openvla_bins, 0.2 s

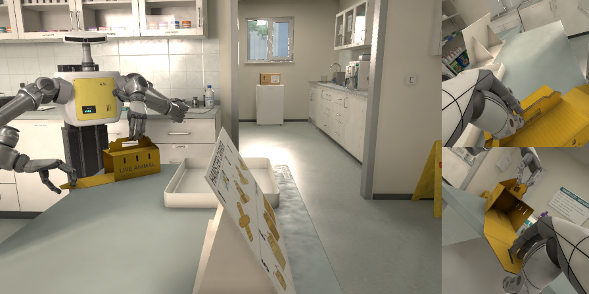R -564 141 1262, 45 83 33, 84 -52 14, 40, tips 14 22 134, 25 79 135, 7 78 135, -11 80 131. L -351 -40 1379, -15 98 11, -43 -16 89, 0, tips 17 -43 133, 24 -58 135, 5 -56 134, -12 -53 131. Base. Camera 1236, -2 -97 -22

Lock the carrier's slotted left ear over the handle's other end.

135 118 131 128 128 128 99 128 128 128 128 128 128 128 128 128 128 128 128 128 128 128 128 128 128 0 127 128 128 128 128 128 128 128 128 128 128 128 128 128 128
